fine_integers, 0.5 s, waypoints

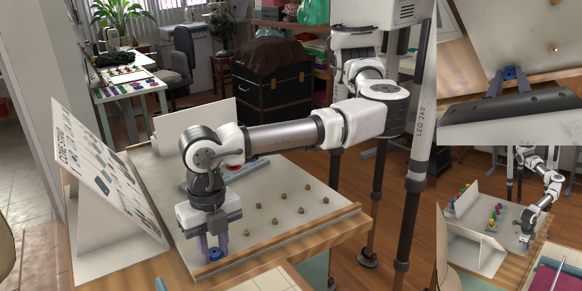R 835 200 29, 0 -1 -100, -100 7 0, 28. Base. Camera 1040 666 501, -41 -80 -44, -86 50 -10
83459,19956,2948,21388,-22937,51,2757,0,0,0

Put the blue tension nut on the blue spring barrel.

78050,14701,6473,25966,-17566,39,9,-10,7,0
